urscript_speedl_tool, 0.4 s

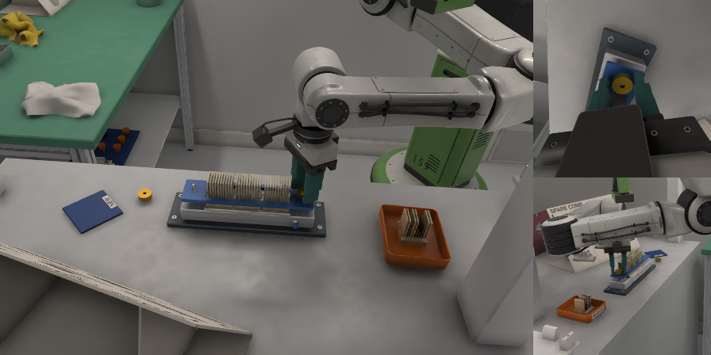R 93 526 590, 0 100 0, 45 0 -89, 32. Base. Camera 608, 3 65 76, 100 -4 0

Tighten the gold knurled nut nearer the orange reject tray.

speedl(in_tool([-0.001, 0.001, -0.033, 0.00, 0.00, 0.00]), a=5)
rq_move(142)
set_base([0.000, 0.000, 0.000])
